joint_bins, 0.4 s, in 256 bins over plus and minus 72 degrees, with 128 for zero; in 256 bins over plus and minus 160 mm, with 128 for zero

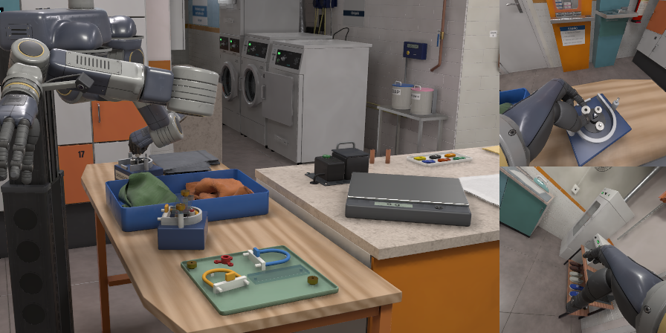R joints 36 90 76 123 -43 -85 -75, 82 -627 425, 0 -34 -94, 14 -93 34, 96, tips 15 -12 123, 21 106 124, 4 106 125, -13 107 122, -28 104 102. L joints 63 42 34 51 -71 -81 135, 18 739 134, -25 51 -82, 89 45 0, 6, tips 15 -31 124, 16 -60 125, 7 -45 63, -10 -43 56, -22 -41 51. Torso joints 706. Base. Camera 451 -1596 699, 0 97 -26, 100 1 1

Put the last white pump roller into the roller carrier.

128 128 128 128 128 128 128 255 128 128 128 128 128 128 128 128 128 128 128 128 128 128 128 128 128 128 127 128 129 129 0 128 128 128 128 128 128 128 128 128 128 128 128 128 128 128 128 128 128 128
